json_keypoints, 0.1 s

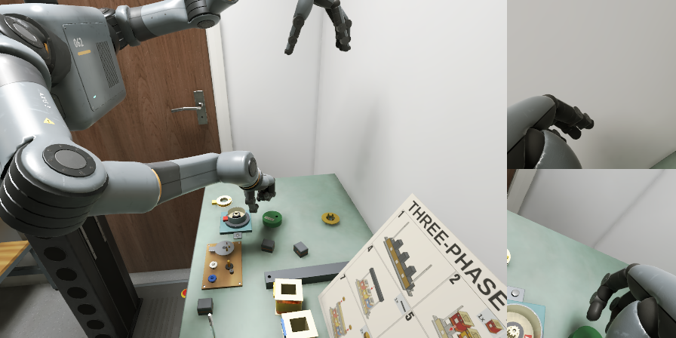R 492 -86 67, 5 3 -100, 52 86 5, 11, tips 17 27 108, 26 66 109, 6 44 75, -13 40 66. L 632 -109 485, 0 -1 -100, -100 0 0, 96, tips 17 13 122, 29 -106 123, 6 -107 125, -18 -107 121. Camera 450 -728 550, 4 87 -49, 100 -8 -6
{"right": {"points": [486.1, -89.9, 187.1, 483.7, -99.1, 66.5, 499.7, -72.6, 68.2], "thumb": [17.2, 27.1, 107.5], "index": [25.7, 65.6, 109.3], "middle": [5.6, 43.7, 74.9], "ring": [-13.1, 40.0, 66.5]}, "left": {"points": [631.1, -108.2, 604.7, 573.6, -108.9, 484.4, 689.6, -108.8, 484.9], "thumb": [16.9, 12.6, 122.0], "index": [29.1, -106.0, 123.5], "middle": [5.6, -106.9, 124.6], "ring": [-18.0, -107.0, 121.0]}}

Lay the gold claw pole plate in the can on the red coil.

{"right": {"points": [537.0, -94.7, 187.1, 532.6, -104.4, 66.6, 551.7, -79.8, 67.9], "thumb": [17.5, 26.8, 107.5], "index": [25.1, 65.9, 109.2], "middle": [5.6, 43.9, 74.3], "ring": [-13.2, 40.4, 66.3]}, "left": {"points": [630.4, -108.2, 605.0, 572.9, -108.8, 484.7, 688.9, -108.8, 485.2]}}
